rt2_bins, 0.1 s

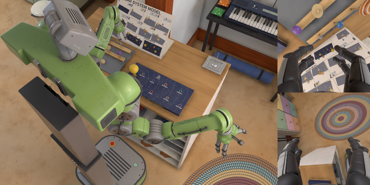R 376 -573 1077, 26 -33 -91, -95 6 -29, 126, tips 18 -74 147, 18 74 147, -18 74 147, -18 -74 147. L 571 348 1012, 29 12 -95, 44 87 24, 55, tips 19 35 146, 18 -36 147, -18 -36 146, -18 35 146. Base. Camera -216 -575 2260, 36 37 -85, 67 -74 -3

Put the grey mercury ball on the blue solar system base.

0 128 128 128 128 128 128 0 128 128 128 128 128 128 128 128 128 128 128 128 127 128 120 128 128 126 168 128 123 128 128 133 128 128 132 128 128 123 128 128 128 128
